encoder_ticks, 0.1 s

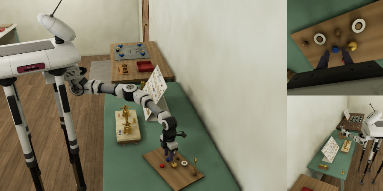R joints 39 90 99 47 83 84 94, 557 -608 41, -1 0 -100, 0 -100 0, 39. Torso joints 673. Base. Camera -46 -1555 1027, 39 79 -47, 89 -45 -3
2493,3076,3175,2585,2993,3002,3121,39,673,0,0,2048

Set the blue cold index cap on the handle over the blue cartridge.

2491,3066,3180,2589,3001,2987,3118,39,673,0,0,2048
